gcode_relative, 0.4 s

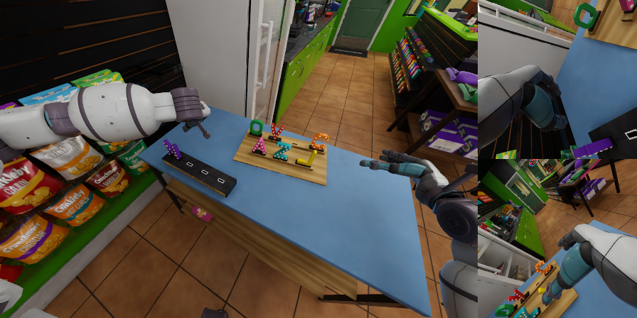R 648 -346 226, 65 66 -37, 64 -74 -20, 119, tips 21 -14 152, 30 130 154, 6 130 155. L 714 354 197, 15 62 -77, -97 23 -1, 54, tips 21 -20 153, 34 -95 155, 9 -94 154. Base. Head 14 49. Camera 206 19 625, 63 15 -76, 24 -97 0

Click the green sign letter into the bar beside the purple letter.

T2 G91 G1 X50.2 Y-72.4 Z-4.8 A-3.2 B0.8 C1.9 S53.3
